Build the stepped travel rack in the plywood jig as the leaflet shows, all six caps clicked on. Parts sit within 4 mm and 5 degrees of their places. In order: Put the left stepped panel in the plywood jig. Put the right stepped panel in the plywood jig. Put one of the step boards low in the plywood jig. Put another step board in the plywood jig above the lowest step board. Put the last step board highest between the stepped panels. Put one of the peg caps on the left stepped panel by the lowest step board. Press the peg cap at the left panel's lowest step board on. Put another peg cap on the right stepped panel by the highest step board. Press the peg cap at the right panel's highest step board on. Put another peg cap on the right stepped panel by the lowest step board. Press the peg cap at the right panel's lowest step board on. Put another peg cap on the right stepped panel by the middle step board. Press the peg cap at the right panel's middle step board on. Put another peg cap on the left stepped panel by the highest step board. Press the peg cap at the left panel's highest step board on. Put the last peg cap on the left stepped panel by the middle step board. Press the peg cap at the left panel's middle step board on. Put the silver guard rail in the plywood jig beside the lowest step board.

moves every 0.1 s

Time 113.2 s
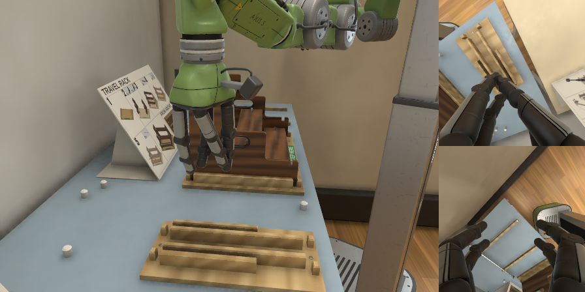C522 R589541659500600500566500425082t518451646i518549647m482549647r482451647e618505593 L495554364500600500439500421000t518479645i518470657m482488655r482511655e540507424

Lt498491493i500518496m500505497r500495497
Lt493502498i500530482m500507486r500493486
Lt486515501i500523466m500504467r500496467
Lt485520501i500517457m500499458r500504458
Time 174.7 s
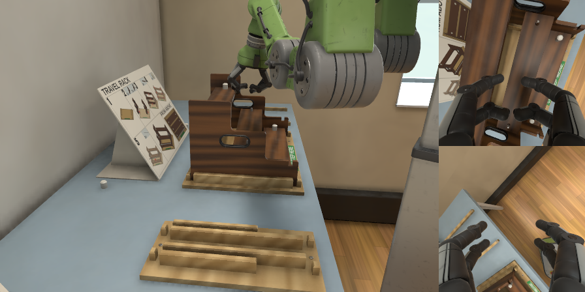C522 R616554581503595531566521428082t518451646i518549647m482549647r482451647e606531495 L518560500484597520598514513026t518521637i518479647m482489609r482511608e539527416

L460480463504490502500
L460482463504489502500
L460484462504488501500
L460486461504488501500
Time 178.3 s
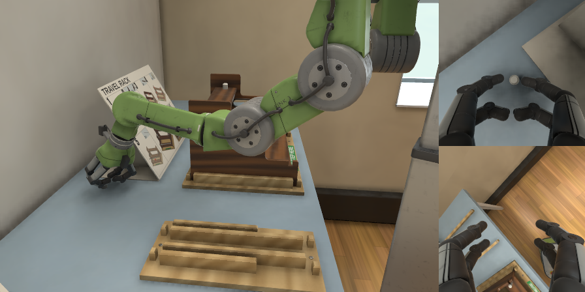C522 R616554581503595531566521428082t518451646i518549647m482549647r482451647e606531495 L423611448457588519566516573026t518521637i518479647m482489609r482511608e518552399

L500511498
L500503499
hold
hold
Li500506499
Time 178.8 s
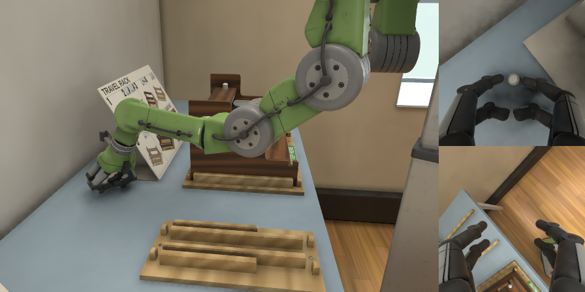C522 R616554581503595531566521428082t518451646i518549647m482549647r482451647e606531495 L423614448456588518566517574026t518521637i518479647m482489609r482511608e518553399

Li500508498
hold
Li500508497
Li500508497
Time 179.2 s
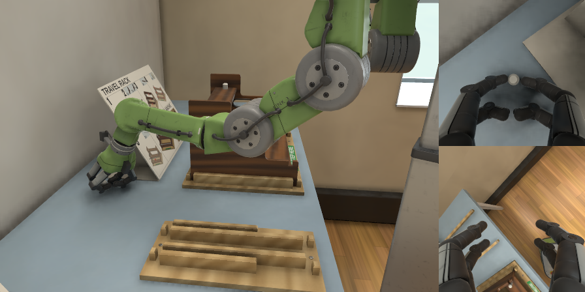C522 R616554581503595531566521428082t518451646i518549647m482549647r482451647e606531495 L423614448456588518566517574019t518521637i518487645m482489609r482511608e518553399

Li500508497
Li500507497
Lt500498499i500507497
Li500507496
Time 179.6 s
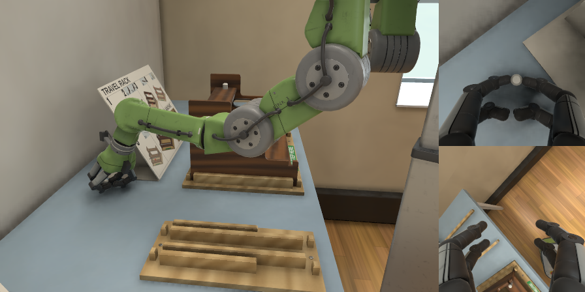C522 R616554581503595531566521428082t518451646i518549647m482549647r482451647e606531495 L423614448456588518566517574014t518522637i518492642m482489609r482511608e518553399

Li500507496
Lt500497498
hold
L501497499t500496498
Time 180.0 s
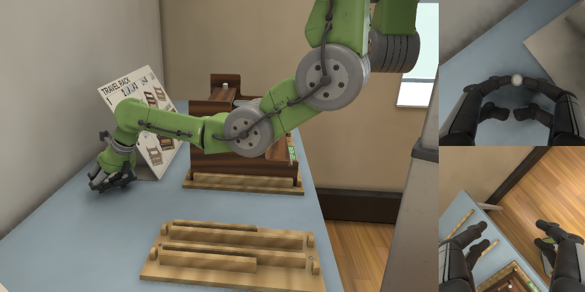C522 R616554581503595531566521428082t518451646i518549647m482549647r482451647e606531495 L423614448456588518566517574013t518522637i518493641m482489609r482511608e518553399

L501485499
L500471499
L500462499
L500457499
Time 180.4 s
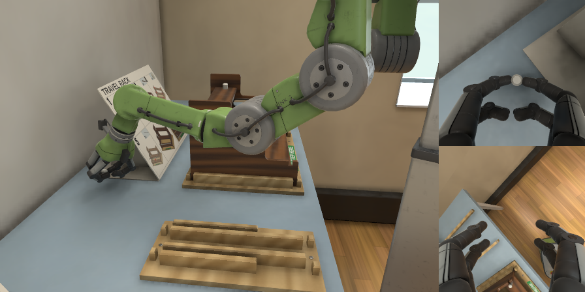C522 R616554581503595531566521428082t518451646i518549647m482549647r482451647e606531495 L423604447456588519565517574013t518522636i518493641m482489609r482511608e518551399

L500455499
L500455499
L500454499
L501454499
